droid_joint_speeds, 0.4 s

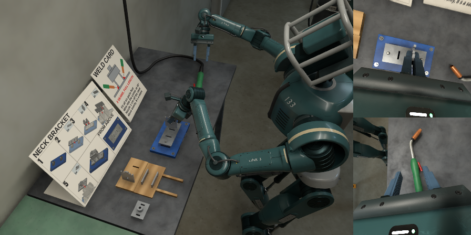R joints 49 65 -25 71 -79 109 -85, 450 -447 171, 1 56 -83, 100 -1 1, 50. L joints 66 3 -68 83 -144 88 55, 552 -70 111, 51 -12 -85, -22 -98 0, 5. Torso joints 408. Base. Camera 386 867 1117, 10 -68 -72, -99 -12 -2

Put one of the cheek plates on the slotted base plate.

[0.00, 0.00, 0.00, 0.00, 0.00, 0.00, 0.00, 0.55, -0.04, -0.02, -0.04, -0.02, -0.04, -0.04, 0.03, 1.00, 0.000, 0.000, 0.000, 0.000]
